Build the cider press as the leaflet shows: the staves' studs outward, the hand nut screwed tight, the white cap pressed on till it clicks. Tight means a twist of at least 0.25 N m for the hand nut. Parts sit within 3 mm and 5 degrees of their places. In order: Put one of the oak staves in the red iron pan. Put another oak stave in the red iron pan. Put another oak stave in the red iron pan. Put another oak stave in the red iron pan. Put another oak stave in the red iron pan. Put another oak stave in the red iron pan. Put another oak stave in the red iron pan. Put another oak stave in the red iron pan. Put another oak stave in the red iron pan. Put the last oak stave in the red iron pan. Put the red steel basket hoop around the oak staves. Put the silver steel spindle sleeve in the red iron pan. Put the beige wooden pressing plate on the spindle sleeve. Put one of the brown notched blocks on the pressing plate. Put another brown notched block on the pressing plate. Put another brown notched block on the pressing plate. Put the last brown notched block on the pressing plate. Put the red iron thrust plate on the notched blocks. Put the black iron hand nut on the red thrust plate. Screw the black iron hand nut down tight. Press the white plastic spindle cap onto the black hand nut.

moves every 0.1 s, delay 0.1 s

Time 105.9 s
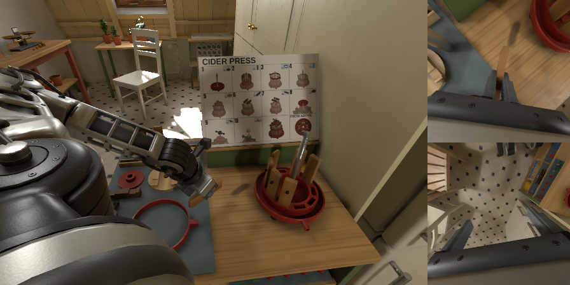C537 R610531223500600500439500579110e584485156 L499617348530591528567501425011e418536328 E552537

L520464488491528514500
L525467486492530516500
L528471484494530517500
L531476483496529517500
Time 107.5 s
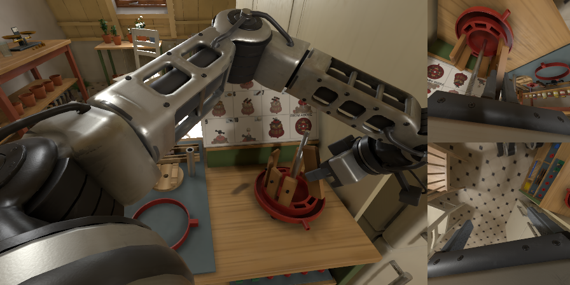C537 R610531223501600500439500579110e584484156 L560585333471580552413500451011e511518333 E552537

L535520527517530505500
L528525530517530503500e508517497
L520527531516528501500
L514527528515525499500e495520508
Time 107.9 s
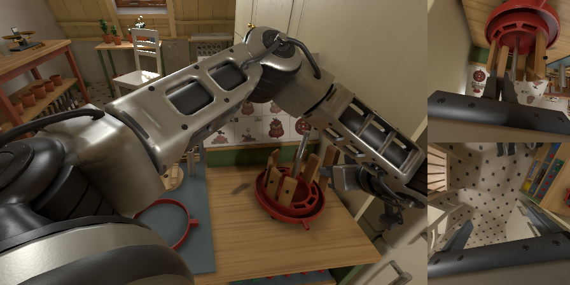C537 R610531223501600500439500579110e584485156 L574594345495562579400500494011e520523327 E552537

L509526521512520499500e493522509
L505525512507513499500e495520506
L502518505503507499500
L500508502
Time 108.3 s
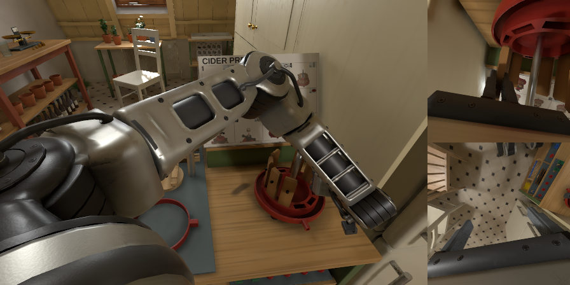C537 R610531223500600500439500579110e584485156 L578605352517549586402500519011e519532330 E552537

hold
hold
hold
L499501500
L499502501
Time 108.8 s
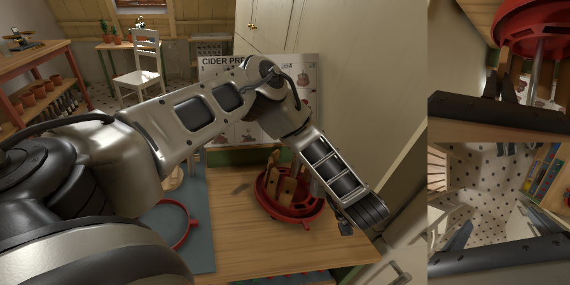C537 R610531223500600500439500579110e584485156 L578606353518548586402500520011e518533330 E552537

L499504501
L499504501501500500500
L500504501
L500504500
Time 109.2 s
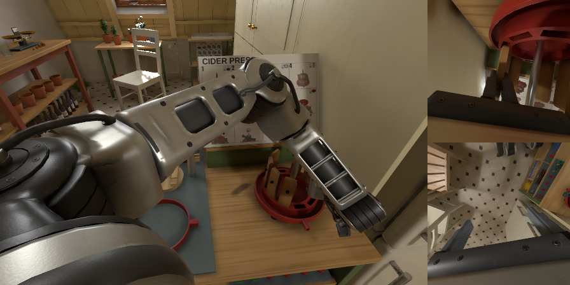C537 R610531223500600500439500579110e584485156 L578607353518548586402500521011e518534330 E552537

L500505500
L500505500
L500505500
L500505499
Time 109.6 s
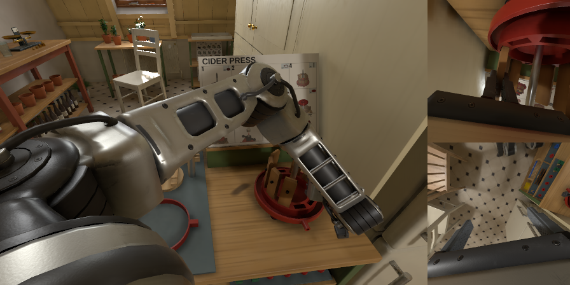C537 R610531223500600500439500579110e584485156 L578609353518548586402500520011e519536329 E552537

L500505500
L500505500500500501500
L500505500
L500505500
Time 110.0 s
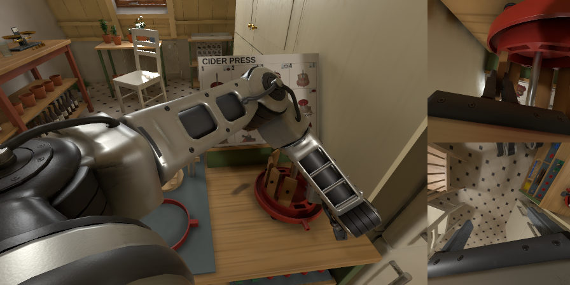C537 R610531223500600500439500579110e584485156 L578612353518548586402500520011e519537329 E552537

L500505500
L500505500
L500504500
hold
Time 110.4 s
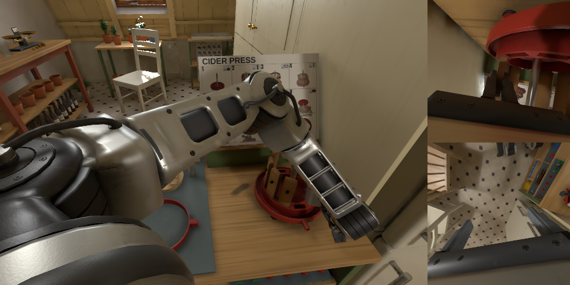C537 R610531223500600500439500579110e584485156 L578614353518548586402499520011e520539328 E552537

hold
hold
L499500500500500500514
L499500500500500500513
hold
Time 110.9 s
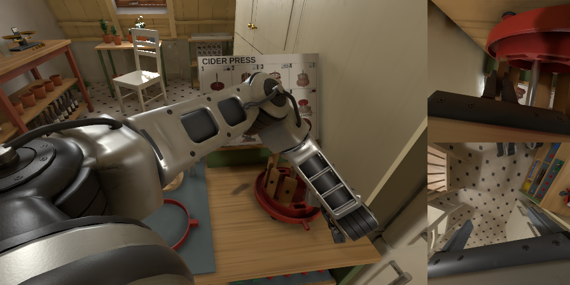C537 R610531223500600500439500579110e584485156 L578614353518548586402499521024e520539328 E552537

hold
hold
hold
hold
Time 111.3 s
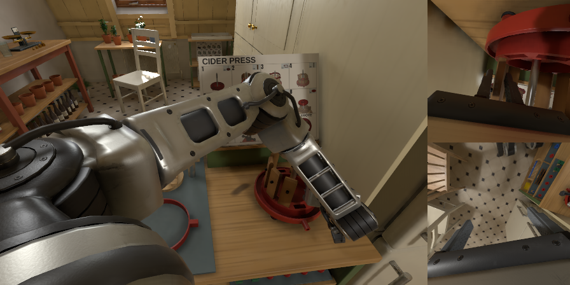C537 R610531223500600500439500579110e584485156 L578614353518548586402499520024e520539328 E552537

hold
hold
R500498500 L500497500
R500491500e499491500 L500491500e500491500
R500484500e499483500 L500484500e501484499
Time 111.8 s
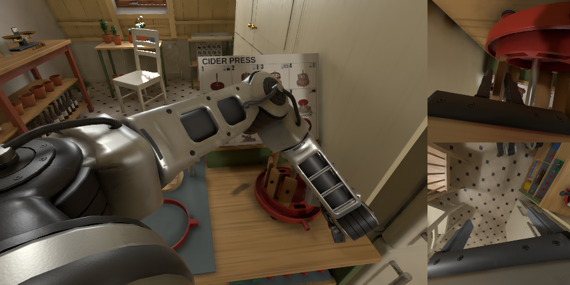C537 R610531223500600500439500579110e584485156 L578614353518548586402499521024e520539328 E552537

R500483500e500482500 L501483500e501482499
R500488500e501487500 L500488500e500487500
R500495500 L500495500
R500499500
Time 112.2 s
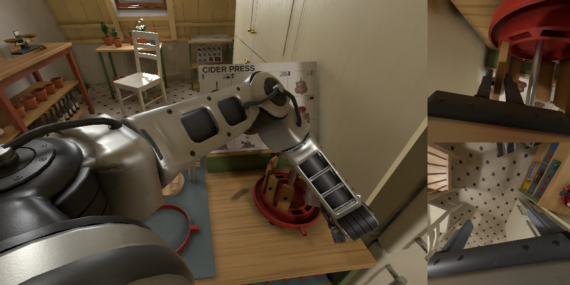C537 R610531223501600500439500579110e584485156 L578614353518548586402499521024e520539328 E552537

hold
L500499500
hold
hold
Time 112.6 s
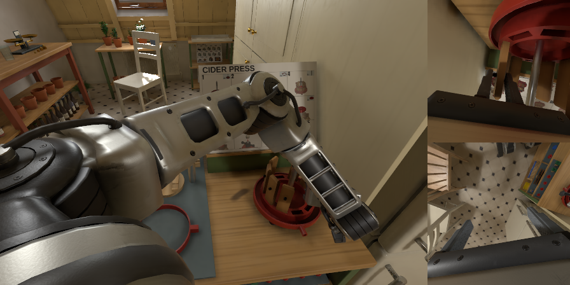C537 R610531223500600500439500579110e584484156 L578614353518548586402499521024e520539328 E552537

L501487504
L502474510499499500524
L502466516496492500500
L500463521493484501500
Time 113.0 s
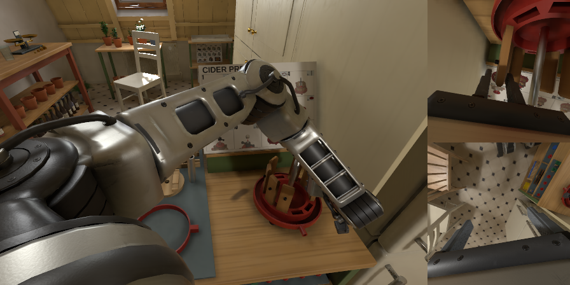C537 R610531223500600500439500579110e584484156 L578606356516549586402500518044e518535330 E552537

L497461527490476500500
L493461528487471499500
L488462528486470498500
L483464528487470496500
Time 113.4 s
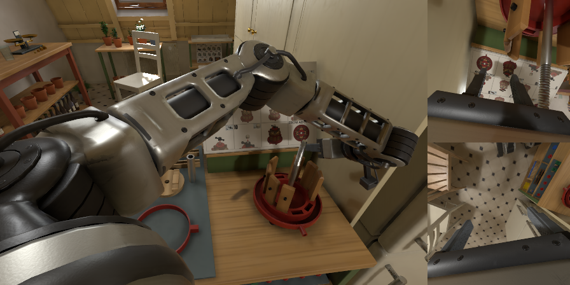C537 R610531223500600500439500579110e584484156 L576589368484563576402500480048e518528330 E552537

L473471527488469495500
L463479524489469494500
L455492516490469493500
L450503507492470492500
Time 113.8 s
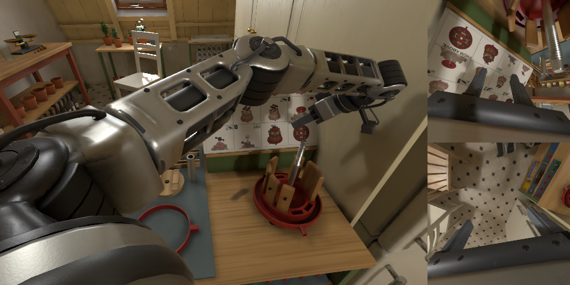C537 R610531223500600500439500579110e584484156 L563578379460578549422500437048e517526330 E552537

L448512499493470491500
L449517494494469490500
L451520491495469490500
L452520491496469490500
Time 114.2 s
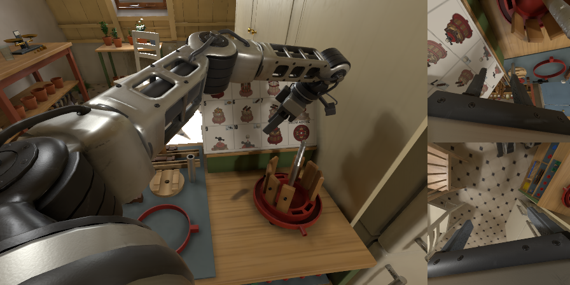C537 R610531223500600500439500579110e584484156 L540584378456588519459500409048e500526341 E552537

L451517493498469489500
L451515496499469489500
L451512500500469489500
L451508504501469490500
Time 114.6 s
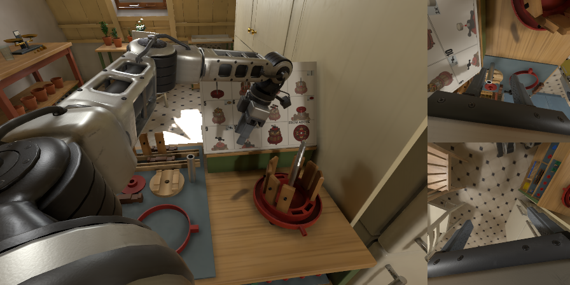C537 R610531223500600500439500579110e584484156 L518591376468595498506500400048e474529348 E552537

L452503509502469490500
L452499513504469490500
L453497517506469491500
L454496520506469491500
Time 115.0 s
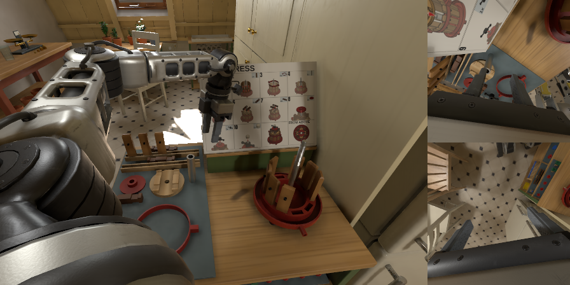C537 R610531223500600500439500579110e584484156 L497592381486599492552500415048e448532345 E552537

L455496523507469492500
L455499525509469493500
L455504527510470494500
L455509528510470496500
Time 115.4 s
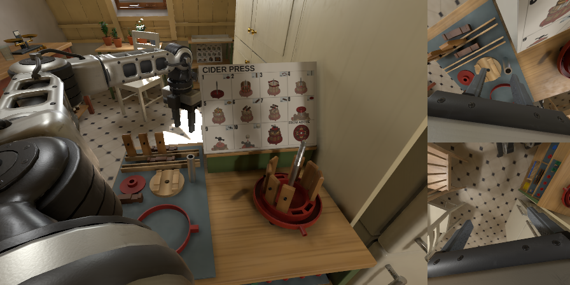C537 R610531223500600500439500579110e584484156 L477591392501600501586500449048e430534338 E552537

L458515528510471497500
L461518526511472498500
L465519523510475499500
L471518519509479500500
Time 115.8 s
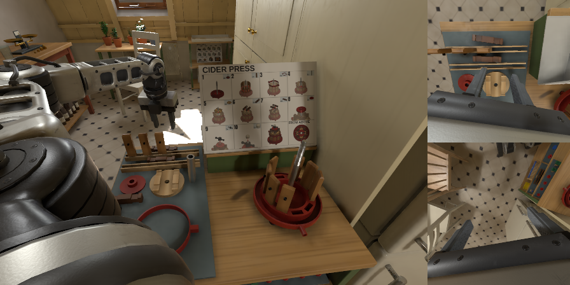C537 R610531223500600500439500579110e584484156 L458598404502598517600500491048e422535332 E552537

L479518514507485501500
L487517509504492500500
L495511505502497500500
hold
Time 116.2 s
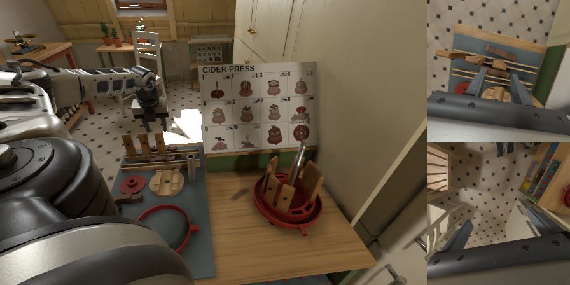C537 R610531223500600500439500579110e584484156 L450605409497597526599500511048e422535332 E552537

hold
hold
L501508501
L501516502
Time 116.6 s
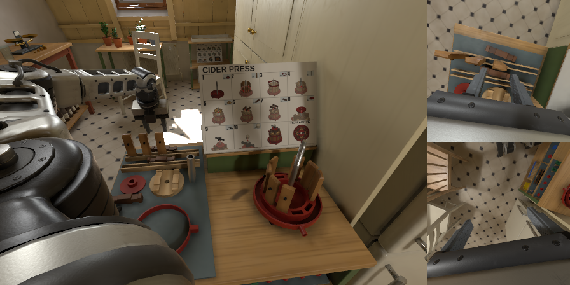C537 R610531223500600500439500579110e584484156 L450606410497596526599500511048e422535332 E552537

L501519502
L500517502
L500513501
L500509501
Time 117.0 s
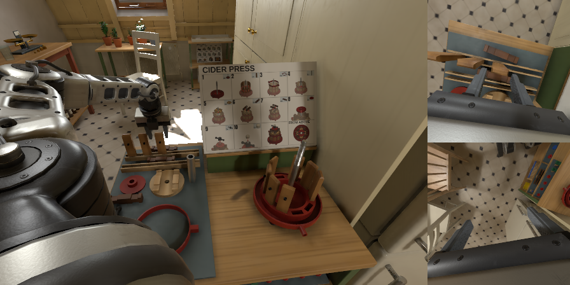C537 R610531223500600500439500579110e584484156 L450614410497597526599500511048e425536334 E552537

L500505501
L500502500
hold
hold
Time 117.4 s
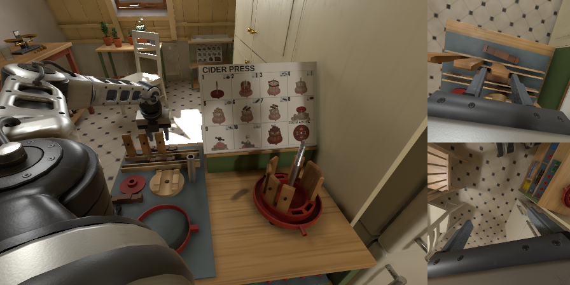C537 R610531223500600500439500579110e584484156 L451616411497597526599500511048e426536335 E552537

hold
L499500500499500500460
L500500500500500500460
L500500500500500500460
hold
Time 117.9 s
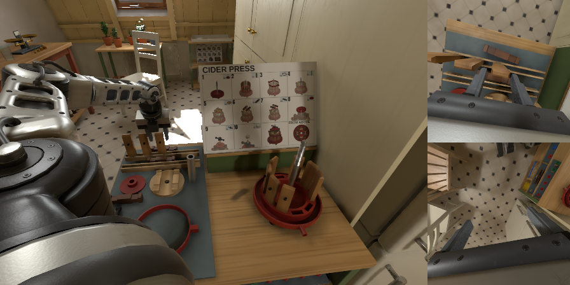C537 R610531223500600500439500579110e584484156 L451616411497597526599500511048e426536335 E552537

hold
L500500500500500500490
L501492500500500500490
L501479500500500500490
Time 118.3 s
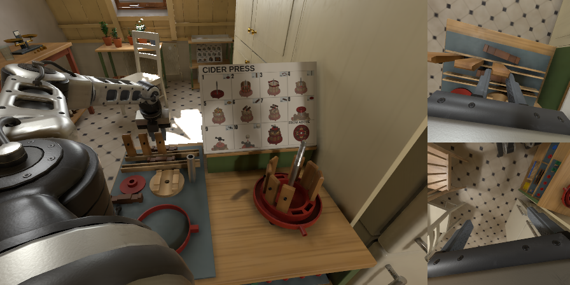C537 R610531223500600500439500579110e584484156 L450616411497597525599500511031e426536335 E552537

L502467499
L506459496
L513458490
L524461483
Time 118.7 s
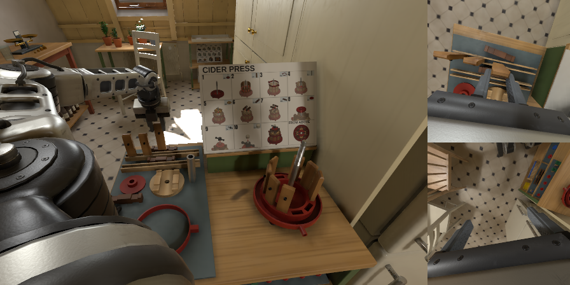C537 R610531223500600500439500579110e584484156 L452602410497597526599500511031e422535332 E552537

L533466478
L538471475
L541476473498498500500
L542479472497495499500
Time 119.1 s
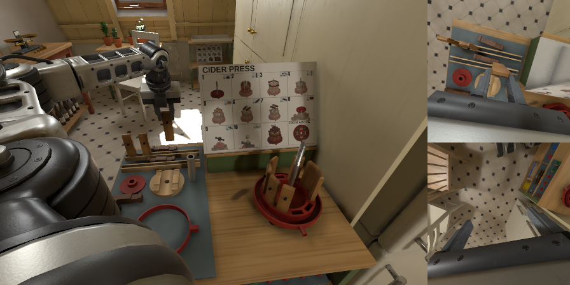C537 R610531223500600500439500579110e584484156 L465586401497597526599500511031e421534331 E552537

L543481471496493499500
L543482471495493499500
L543483472495493499500
L544483472496493499500
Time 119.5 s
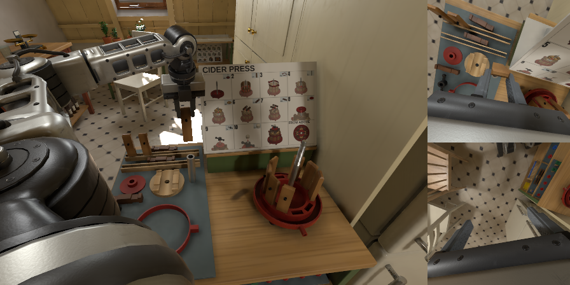C537 R610531223500600500439500579110e584484156 L483577388496598521598500520031e427534336 E552537

Re500500500 L544483473497494499500e528492515
L544485473497494499500e531490515
L545486473497493499500e534490514
L546490472498493499500
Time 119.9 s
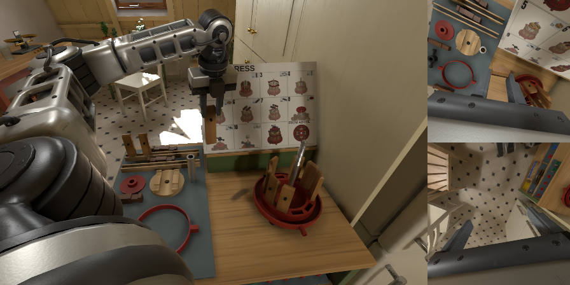C537 R610531223500600500439500579110e584484156 L503570375495599515595500530031e439531342 E552537

L546493472499493499500
L546496472499493500500
L546499473499493500500
L546502473500493500500
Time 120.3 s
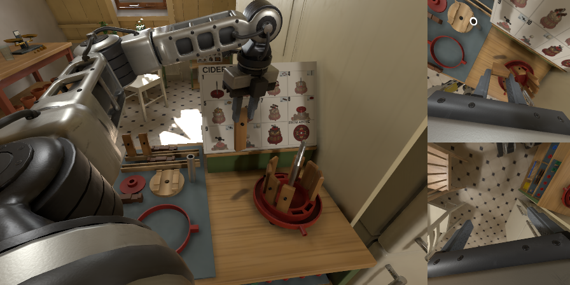C537 R610531223501600500439500579110e584484156 L523566363494599512592500540031e457527347 E552537

L545504473501493500500
L545506473501493500500e544495498
L546508474502492500500e549494494
L546510476503492501500
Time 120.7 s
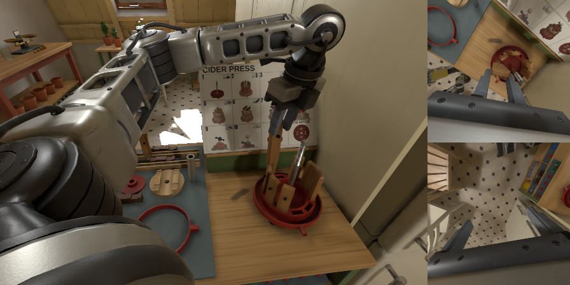C537 R610531223501600500439500579110e584484156 L544568350492599512587501550031e477525348 E552537

L545516479503493502500
L544522482503493502500
L538530489504493502500
L530538497504493502500
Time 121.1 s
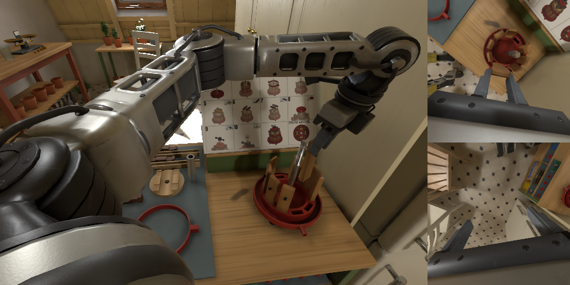C537 R610531223501600500439500579110e584484156 L564575340487598516580501560031e500526341 E552537

L520541503503494501500
L509539505502496501500
L502535505
L500529502
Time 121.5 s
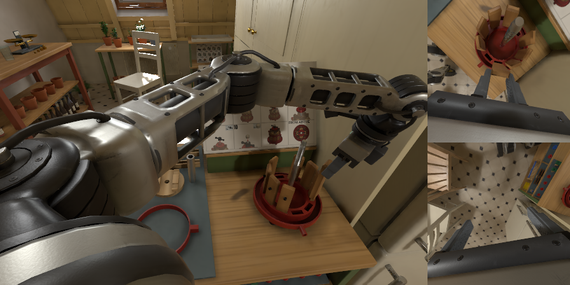C537 R610531223500600500439500579110e584484156 L573592340482597519574501567031e511534335 E552537

L500520501
hold
L500501500
hold
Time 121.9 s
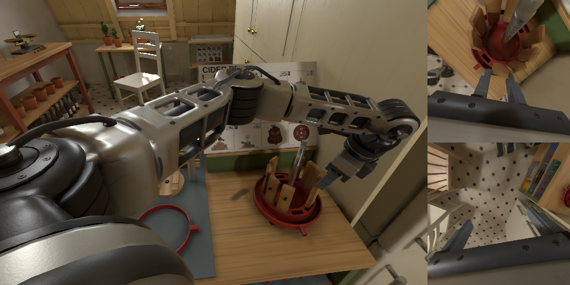C537 R610531223500600500439500579110e584484156 L573601341483597519574500567031e512538335 E552537

hold
L500501500
L500502500
L500503499
L501504499501500501500
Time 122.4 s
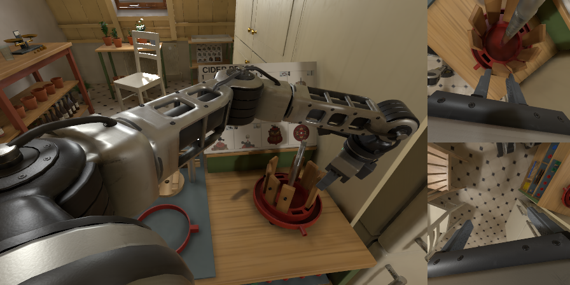C537 R610531223500600500439500579110e584484156 L573602341483597519574500567031e512539335 E552537

L501505500
L500505500
L500505500
L500505500
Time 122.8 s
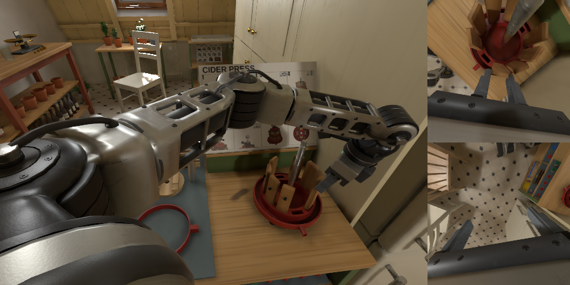C537 R610531223500600500439500579110e584484156 L574604340482596519574500567031e512540334 E552537

L500505500
L500506500500500500500
L500506500
L500506500
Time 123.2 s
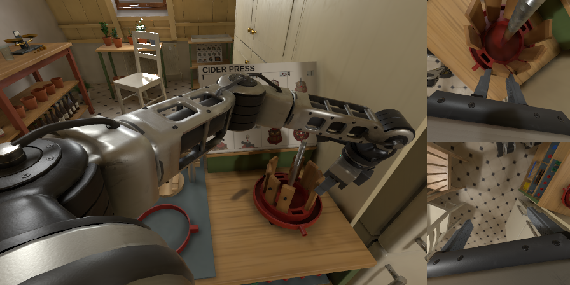C537 R610531223500600500439500579110e584484156 L574607340482596519574500567031e513541334 E552537

L500505500
L500505500
L500505500
L500505500
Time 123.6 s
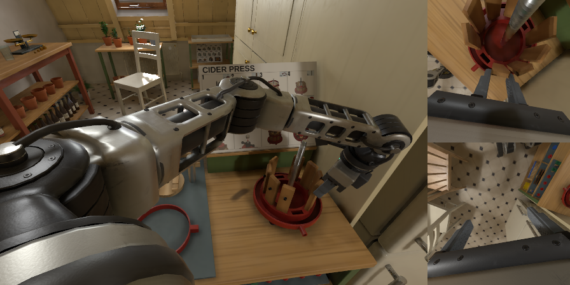C537 R610531223500600500439500579110e584484156 L574609340482596519574500567031e513542334 E552537

L500504500
hold
hold
L500501500500500500515
L500501500500500500506
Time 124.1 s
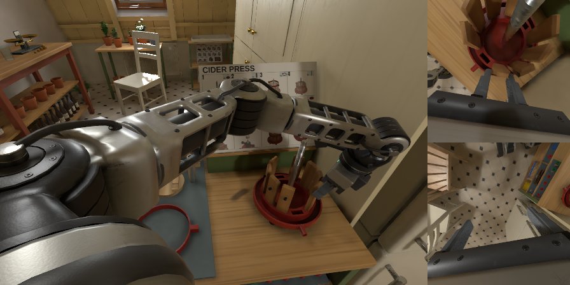C537 R610531223500600500439500579110e584484156 L574610340482596519574500567031e513543334 E552537

hold
hold
hold
hold
